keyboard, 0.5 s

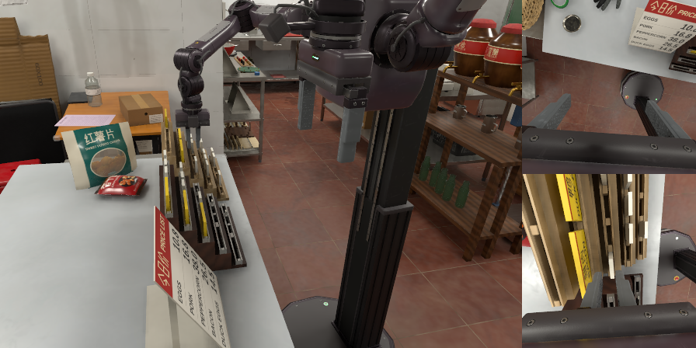R -216 530 1240, 0 100 0, 97 0 23, 19. L 94 196 504, 0 100 0, -34 0 94, 110. Base. Camera 743, 2 46 89, 100 -3 0

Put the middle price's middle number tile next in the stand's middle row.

R> a24 f4 w114 L> w1
